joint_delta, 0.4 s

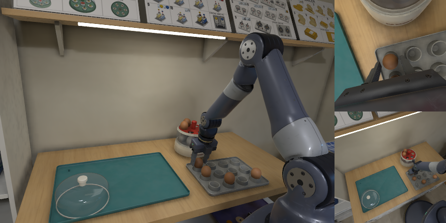R joints 13 45 96 -1 27 2, 519 -107 47, 21 -5 -98, -25 -97 0, 55. Torso joints 572. Base. Camera -58 563 540, 75 -60 -29, -61 -79 7

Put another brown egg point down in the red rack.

R500501499500500498482
